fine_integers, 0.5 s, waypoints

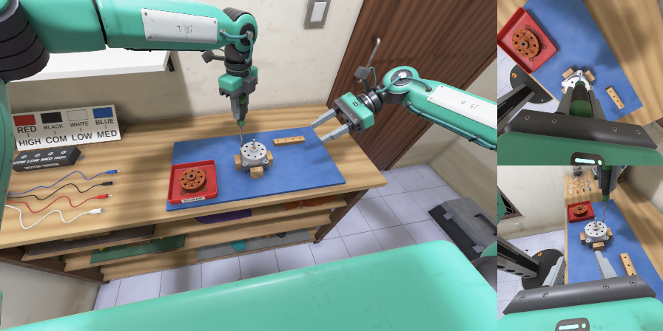R 508 -295 201, -1 82 -58, 100 0 0, 58. L 614 -75 223, 0 0 -100, 67 -74 0, 29. Base. Head -10 50. Camera 131 -16 548, 63 -11 -77, -17 -98 0
50831,-29533,20142,-16429,-16477,-8471,5838,61406,-7547,22301,29245,11357,-2,2873,0,0,0,-1747,8711

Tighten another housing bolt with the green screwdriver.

50818,-29533,20143,-16430,-16476,-8470,5838,61368,-7547,21656,31379,-1673,-2,0,0,-1,4,-1744,8711
